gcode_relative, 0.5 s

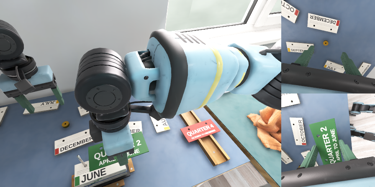R 368 50 917, 0 -1 -100, -95 -31 0, 58. L 505 298 918, -1 0 -100, -40 92 1, 75. Base. Head 0 44. Camera 218 0 1245, 72 0 -69, 0 -100 0

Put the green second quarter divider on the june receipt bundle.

T1 G91 G1 X-11.2 Y56.3 Z-10.6 A0.0 B0.0 C0.0 S51.1
T2 G91 G1 X78.3 Y88.4 Z-37.2 A0.0 B-0.4 C49.1 S75.1
